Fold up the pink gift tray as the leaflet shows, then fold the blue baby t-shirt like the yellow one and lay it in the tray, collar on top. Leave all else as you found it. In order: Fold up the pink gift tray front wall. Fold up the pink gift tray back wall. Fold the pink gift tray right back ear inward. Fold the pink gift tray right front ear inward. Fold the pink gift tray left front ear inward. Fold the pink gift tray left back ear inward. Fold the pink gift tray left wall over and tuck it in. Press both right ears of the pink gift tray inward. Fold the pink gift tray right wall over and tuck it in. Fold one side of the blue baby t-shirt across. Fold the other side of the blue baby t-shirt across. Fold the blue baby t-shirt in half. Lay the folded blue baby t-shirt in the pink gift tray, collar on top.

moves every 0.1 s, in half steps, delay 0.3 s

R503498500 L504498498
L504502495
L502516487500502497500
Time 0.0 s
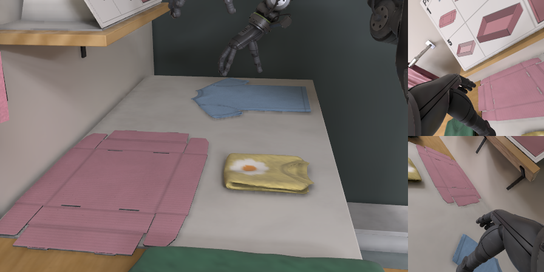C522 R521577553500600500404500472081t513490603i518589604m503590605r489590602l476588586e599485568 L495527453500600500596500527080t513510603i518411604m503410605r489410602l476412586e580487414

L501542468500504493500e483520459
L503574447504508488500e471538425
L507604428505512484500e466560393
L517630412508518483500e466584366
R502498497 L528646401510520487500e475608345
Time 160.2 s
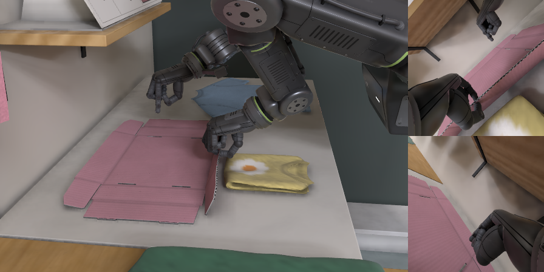C522 R466589509465593488412463470000t518537568i515540604m505537562r492534556l481532551e550549578 L502600466474597504596526486000t514470591i517458591m505462553r491465547l482465543e512514410

hold
hold
hold
Rt502502501i500501500m500500501
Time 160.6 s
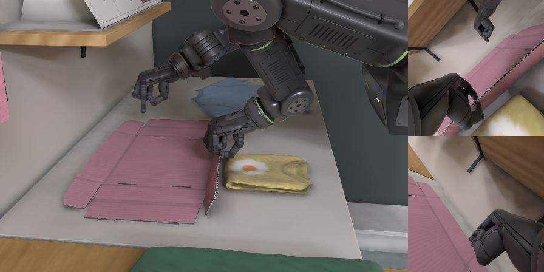C522 R461588509464593489411463474000t518537568i515540604m505537562r492534556l481532551e548549576 L502600466474597504596526486000t514470591i517458591m505462553r491465547l482465543e512514411

Rt512512506i498525504m500499513r500499505l500500501
Rt522524507i500553498m498524538r499506526l500499511
Rt526534502i504571482m498568537r496539544l494518533
Rt520537492i507557475m499586513r494583525l485555531
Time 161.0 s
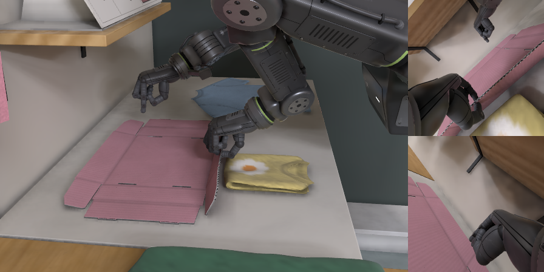C522 R461589509464593489411462474000t524542572i514551607m505535570r492533559l481532551e548549576 L502601466474597504596526486000t514470591i517458591m505462553r491465547l482465543e512514411

Rt509530486i508534478m501567490r495578504l483565512
Rt501517488i505513488l488553490
Rt500506493i503503497r500513491
Rt500500501i500488506m500494504r500499500
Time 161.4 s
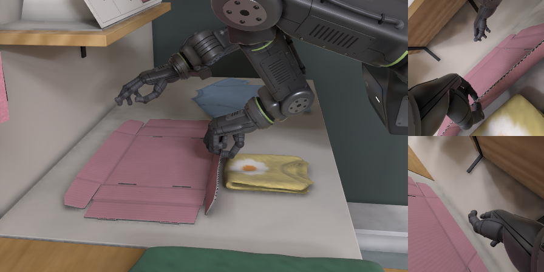C522 R461589509464593489411462474022t551583566i520615588m504621594r486611592l466587584e548549576 L502601466474597504596526486000t514470591i517458591m505462553r491465547l482465543e512514411

Rt503498501i498468508m500473510r501483508l502495504
Rt502497503i498459502m500456506r502464508l505477509
Rt502497503i499468495m500457497r503457500l507465505
Rt503496502m500475494r502467493l507466497
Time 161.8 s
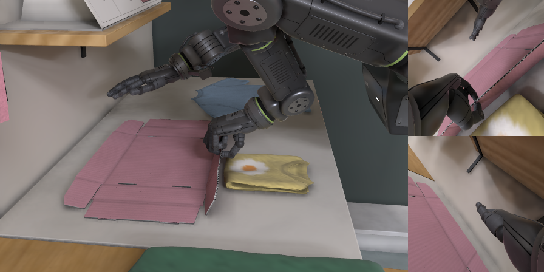C522 R461589509464593489411462474010t550585564i521602595m504615597r486611591l465600575e548549576 L502601466474597504596526486000t514470591i517458591m505462553r491465547l482465543e512514411

Ri500494497l504479494
Rt502498501i500497497m500496498
hold
R497500498502500501500 Lt501494497i501505497
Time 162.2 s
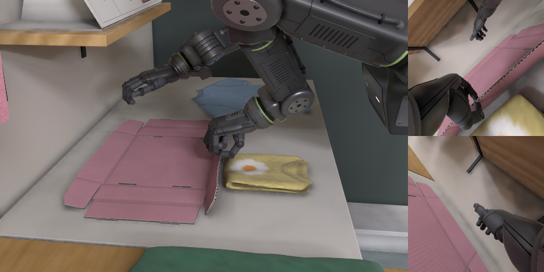C522 R461589509464593489411462474000t553581566i520570590m504573595r489567589l473560578e548549576 L502601466474597504596526486000t514470591i517458591m505462553r491465547l482465543e512514411

R488500496503498500500 Lt500499500i500501500
R480500497504498501500l500500499 Lt500501500i500499500
R472498497504496501500 Lt499502500i499499500
R471500495506496502500 L500490500500504500500t500503499i500498500
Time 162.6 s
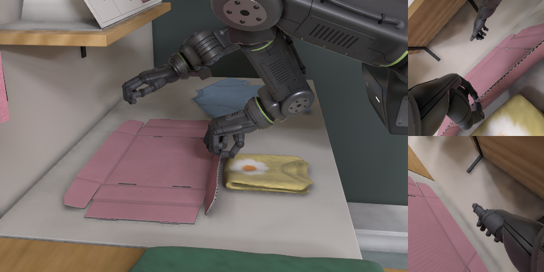C522 R460589509464593490411463473000t554580567i520568588m504570593r489566589l473558577e547549575 L502601466474597504596526486000t515471591i517458591m505462553r491465547l482465543e512514411

R469500494506496502500 L498472499500508500500t500503500i500497501
R469502494506496502500 L496458499502514501500t500508501i499488500m500501503r500501503l500500502
R469502494506496502500 L494458498502518501500t499510500i498486500m500500505l500501502
R468504496506494502500 L493464500502524501500m500500505r501502504l501502505e521466459
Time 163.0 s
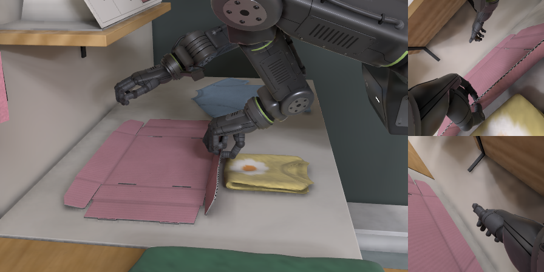C522 R455589509464593491412463470000t554580567i520568588m504570593r489566589l474558576e544548573 L502599466475597504595525484002t514474591i517456592m505462553r491465547l482465543e512513410

R466504495506494502500 L490472500500528503500t499502499i498494500m500500505r500500505l500501503
R468506496508494503500 L486478502500532503500t500498500m500501504r500500504
R469508494508494503500 L482482501502534501500t500497500m500501504l500500501e516500437
R470508497508494503500 L479484501503538502500t501498500r500500502l500500501e516506432
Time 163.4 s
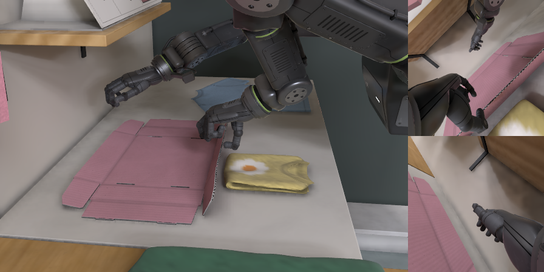C522 R449590508463593493413463466000t554580567i520568588m504570593r489566589l474558576e541548569 L500593467475596508592526473018t514483591i515442592m505463558r492467552l482467547e516507403

R471510495508494503500 L476486502503538502500l500500501
R472512497509496502500 L473488502503540502500l500500501
R475512496509494502500 L471488505503540502500l500500501
R477512497 L468488506503542502500
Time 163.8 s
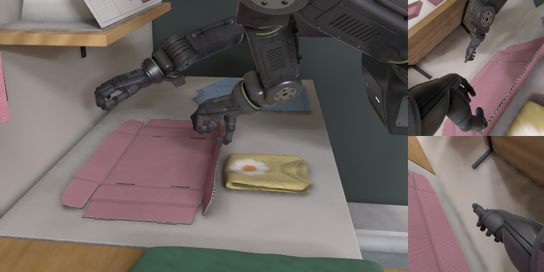C522 R444592507462593496415464461000t554580567i520568588m504570593r489566589l474558576e538547565 L497591467476596514585528454015t514480591i514442592m505464562r492466555l482467548e519507393

R480514497508494503500 L468490506503542502500l501500501
R484514498508494503500 L465490506502542504500
R487514498508494503500 L465492506502542504500
R488514499506494502500 L468494506502542504500
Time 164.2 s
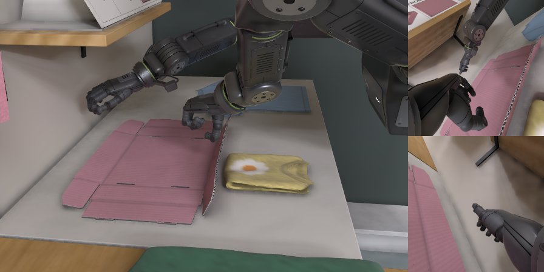C522 R439594507462592499417465457000t554580567i520568588m504570593r489566589l474558576e535547561 L491589469479596520571529436014t514480591i514442592m505464562r492466555l482467549e521508385

R493516500507494500500 L470496507503542502500
R496518499 L472498507503540502500
R497518500 L472498507503540502500
R498522499 L475502506502538501500
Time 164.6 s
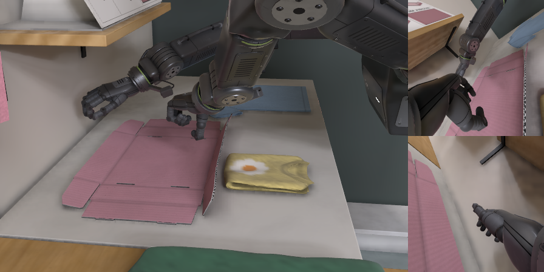C522 R437597507461592501419466453000t554580567i520568588m504570593r489566589l474558576e533548559 L486588470483595526553531421014t514480591i514442592m505464562r492466555l482467549e522510381

R500522500 L477506507502538501500
R500524500 L478512509500538500500
R500526500e496512489 L481514508500536500500
R500526500e494512488 L481516508500534500500
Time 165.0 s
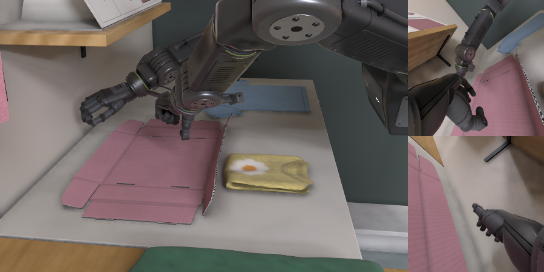C522 R436601507461592502419467452000t554580567i520568588m504570593r489566589l474558576e533549557 L481589472489595530531532411014t514480591i514442592m505464562r492466555l482467549e520515381

R500526500e494512488 L484518508500530500500
R502524501 L484520508500528500500
R502522501 L486518509502526501500e479544517
R503518500 L490514507502522501500
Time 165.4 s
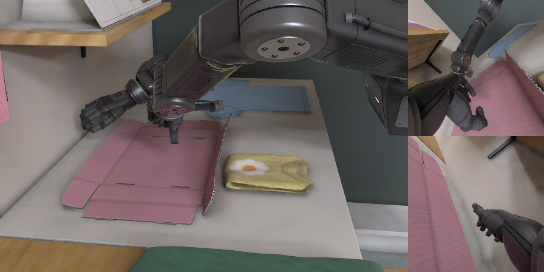C522 R436605507461592502419467452000t554580567i520568588m504570593r489566589l474558576e532551556 L478591473495595532515532406014t514480591i514442592m505464562r492466555l482467549e517520383

hold
hold
hold
hold
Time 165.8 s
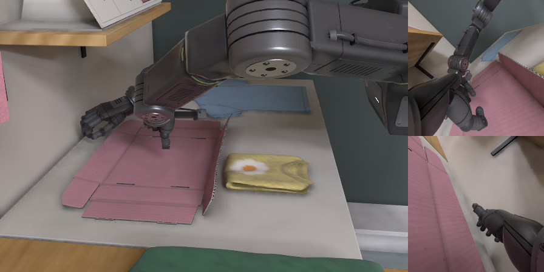C522 R435608507461592502419467452000t554580567i520568588m504570593r489566589l474558576e532553555 L476594474499595533503533405014t514480591i514442592m505464562r492466555l482467549e514526385

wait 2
Lt503498501i500497502m500500501
Lt520488502i499483506m499501512r500500504l500500501
Lt536472496i502460504m498476538r499492529l500501512
Lt538458485i503447491m498432537r495457545l494484534
Lt521450474i506459487m499414514r494421527l484449533
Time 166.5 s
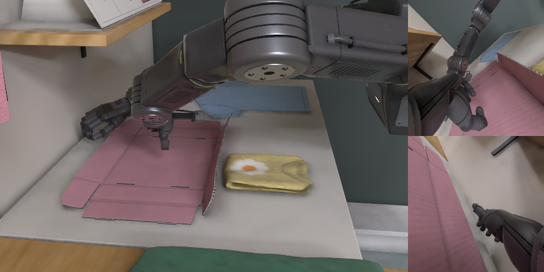C522 R435608507461592502419467452000t554580567i520568588m504570593r489566589l474558576e532553555 L476594474499595533502533406014t519477592i514437594m505464565r492467556l482467550e514526385

Lt497456473i507479488m500433490r495420499l483431510
Lt491472480i506492493r497449481l486447491
Lt492488491i502500500m500492494r500485490l495477487
Lt498504503i496518514m500517510r500503502l499497496
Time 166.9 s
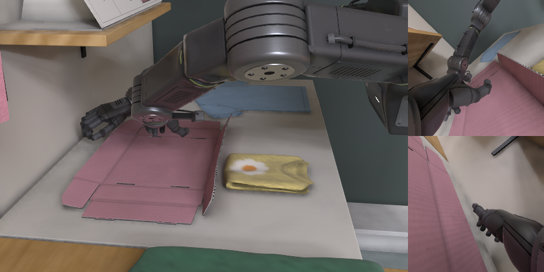C522 R435608507461592502419467452000t554580567i520568588m504570593r489566589l474558576e532553555 L476594474499595533502533406029t558426571i519384586m503384597r486397596l469423588e514526385

Lt495519511i492546524m500558512r502537517l502516510
Lt486531512i493567518m501582485r504573502l511551508
Lt475538503i497557507m502566462r506575471l516564483
Lt476531495i501533499m502531461r505549458l513548465
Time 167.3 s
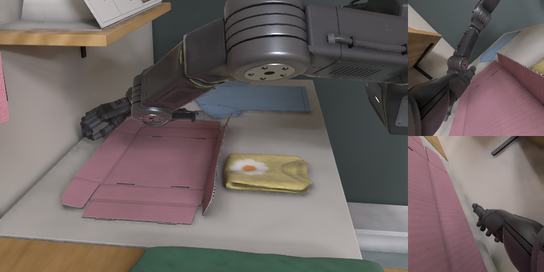C522 R435608507461592502419467452000t554580567i520568588m504570593r489566589l474558576e532553555 L476594474499595533502533406008t548420568i517399598m503398603r486391592l465404578e514526385

Lt483521496i501512498
Lt492509498m500501493l503502485
Lt498503499i500501500r500500495l501500496
R503500500 L502508501t498502498i500502499r500500496
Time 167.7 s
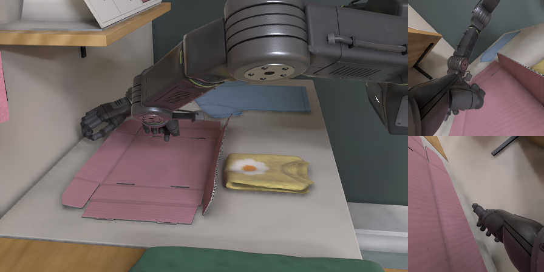C522 R435608507461592502419467452000t554580567i520568588m504570593r489566589l474558576e532553555 L476594474499595533502533406000t524456570i514454606m505463566r492466564l480467559e514526385

R503504500 L500522500t498502498i500502499
R504508501 L500536500i500504499r500500499
R504512501 L501544498i501504499
R506514499 L503546500
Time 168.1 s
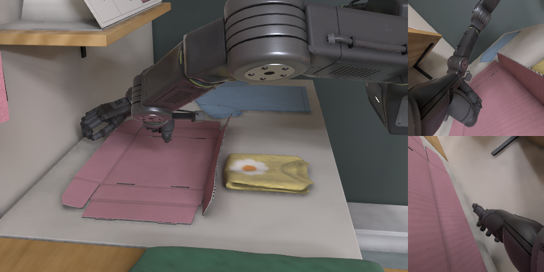C522 R435609507461592502419467452000t554580567i520568588m504570593r489566589l474558576e532554555 L476595474499595533502533406000t519462568i514457605m505464562r492467556l481468551e514527386

R507514500 L503546500i500501500
R508512499 L503542500
R510510500 L501534498
R510510500 L503524500
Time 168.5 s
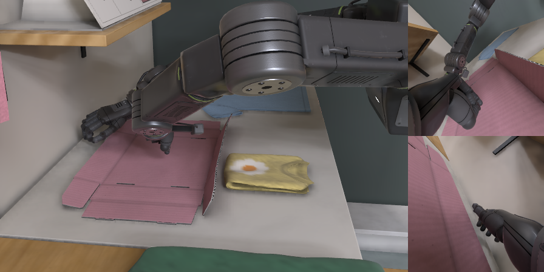C522 R436611507461592502419467452000t554580567i520568588m504570593r489566589l474558576e533555555 L476603474499594533502533406000t518463567i515461604m505464562r492466556l481468551e513533386

R511508498 L503518500
R511506498 L503512500
R511504498
R511502498 L502512501i500499500
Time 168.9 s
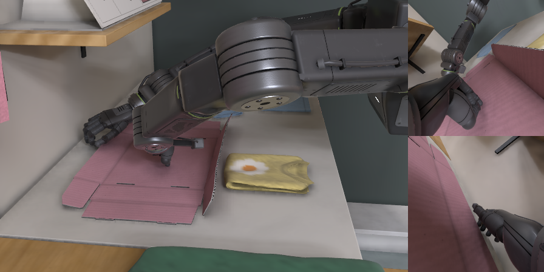C522 R437613507461592502419467452000t554580567i520568588m504570593r489566589l474558576e533557556 L476607474499594533502533406000t518463567i515461604m505464562r492466556l481468551e512536386

R513502500
R514502498 Li500498501
R514502498 Li500499500
R515500497
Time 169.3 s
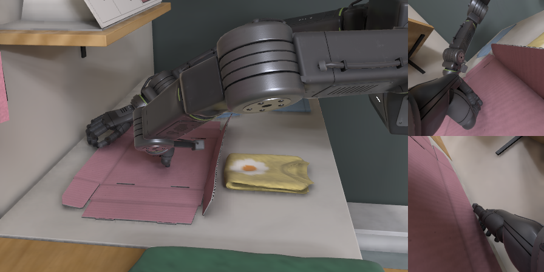C522 R439613506461592502419466452000t554580567i520568588m504571593r489566589l474558576e534558557 L476607474499594533502533406000t518463567i515461604m505464562r492466556l481468551e512537386

R517500498i500499500 Li499498501
R514500498 Li500499500
R510496500i500498500m501498500
R508492499 Li499497501
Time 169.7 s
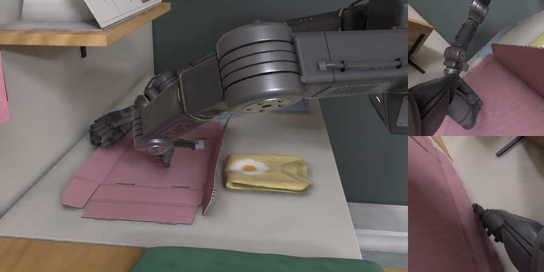C522 R441613506461592502419466452000t554580567i520569588m504572593r489566589l474558576e535559558 L476607474499594533502533406000t518463567i515461604m505464562r492466556l481468551e512537386

R507488498497498500500i500497500
R507482498496498499500
R508480499492498497500i500496499m499501500
R510478497491500496500
